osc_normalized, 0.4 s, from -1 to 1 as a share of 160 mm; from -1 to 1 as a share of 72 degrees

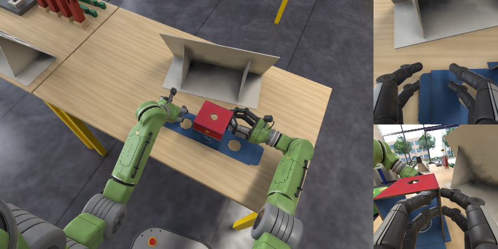R 616 -70 102, 25 97 -6, 96 -25 -13, 0, tips 19 -1 143, 18 12 144, -18 16 143, -18 2 142. L 634 149 32, 64 -5 -77, -19 -98 -9, 46, tips 18 31 146, 18 -31 147, -18 -32 147, -18 31 146. Base. Camera 165 -45 851, 44 14 -89, 30 -95 1

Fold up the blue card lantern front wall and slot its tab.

[0.000, 0.000, 0.000, 0.000, 0.000, 0.000, 1.00, 0.000, 0.000, 0.000, 0.000, 0.000, 0.000, 0.000, 0.000, 0.000, 0.000, 0.000, 0.000, -0.038, -0.125, 0.017, 0.022, -0.003, -0.031, 0.28, 0.000, 0.000, 0.000, 0.000, 0.000, 0.000, 0.000, 0.009, -0.003, 0.000, 0.000, 0.000, 0.000, 0.000, 0.000]
